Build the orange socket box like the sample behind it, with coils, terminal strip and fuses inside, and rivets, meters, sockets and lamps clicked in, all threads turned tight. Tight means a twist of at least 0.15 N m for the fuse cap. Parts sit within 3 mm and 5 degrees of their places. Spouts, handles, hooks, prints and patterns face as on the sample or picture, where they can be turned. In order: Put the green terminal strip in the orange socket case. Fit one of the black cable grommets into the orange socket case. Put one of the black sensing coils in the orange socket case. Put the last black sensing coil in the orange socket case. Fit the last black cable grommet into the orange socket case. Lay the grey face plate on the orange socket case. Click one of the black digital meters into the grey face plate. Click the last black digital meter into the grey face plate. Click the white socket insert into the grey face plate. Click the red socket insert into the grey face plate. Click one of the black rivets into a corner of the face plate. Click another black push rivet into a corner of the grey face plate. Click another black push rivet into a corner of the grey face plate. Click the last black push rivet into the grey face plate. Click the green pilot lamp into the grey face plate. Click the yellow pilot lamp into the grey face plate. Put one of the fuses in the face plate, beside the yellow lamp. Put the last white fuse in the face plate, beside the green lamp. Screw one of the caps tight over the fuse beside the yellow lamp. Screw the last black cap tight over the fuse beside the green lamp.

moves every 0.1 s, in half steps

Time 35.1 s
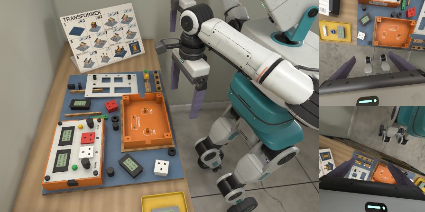C546 R526622471500600500538500407128e568567532 L524624374500600500462500593128e578572323

hold
B504500494
B514500480
B527499462
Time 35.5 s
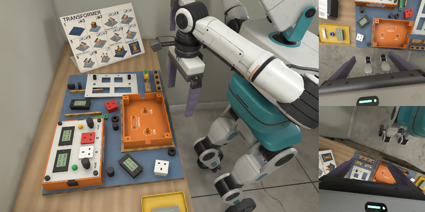C546 R526622474499600500534500406128e569567533 L519624377499600500466500594128e573572323

R496502502 L494502502 B537498449
B541498444
B539498446
L502500500 B531499456
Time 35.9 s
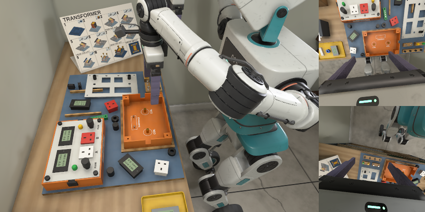C546 R518622485500600500518500402128e572567536 L496624390500600500482500598128e541572329

B519499472
B506500491
R504498498 L504498498 B499500507
L504498496 B498500518
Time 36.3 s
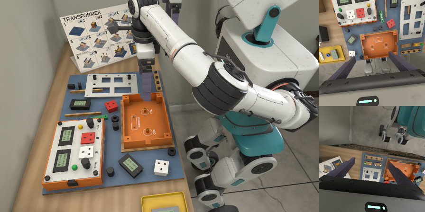C546 R517622485500600500516500401128e572567536 L493624391500600500484500599128e533572330

R498500498 B500500526
B501500535
R498500498 B501500544
L500500498 B501500552
